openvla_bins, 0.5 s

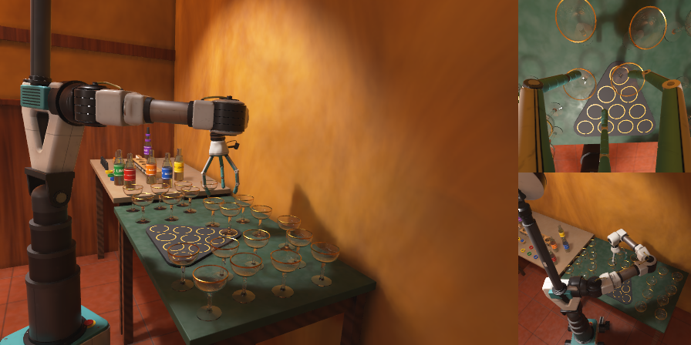R -149 71 1390, 6 97 22, 4 22 -97, 104, tips 0 -58 199, 50 29 200, -50 29 199. Base. Camera 534, 7 -98 -20

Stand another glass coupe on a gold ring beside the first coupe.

105 142 157 125 138 148 151 128 128 128 128 128 128 128 128 128 128 128 128
